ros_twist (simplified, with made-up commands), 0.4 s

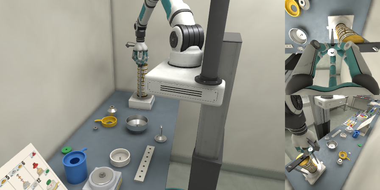R 466 -456 371, 0 0 -100, -73 -68 1, 26, tips 0 -20 146, 19 -5 145, 16 13 147, -12 19 147, -13 -17 144. Base. Camera -96 858 749, 35 -84 -41, -92 -39 1

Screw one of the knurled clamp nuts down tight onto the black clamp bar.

twist: {linear: {x: 0.005, y: 0.002, z: 0.036}, angular: {x: 0.00, y: 0.00, z: 0.01}}
gripper: {position: 0.031}
thumb: {thumb_x: 0.000, thumb_y: -0.012, thumb_z: 0.001}
index: {index_x: 0.012, index_y: -0.005, index_z: 0.001}
middle: {middle_x: 0.008, middle_y: 0.010, middle_z: 0.000}
ring: {ring_x: -0.007, ring_y: 0.011, ring_z: 0.000}
little: {little_x: -0.015, little_y: -0.002, little_z: 0.001}
cmd_vel: {linear: {x: 0.000, y: 0.000}, angular: {z: 0.000}}
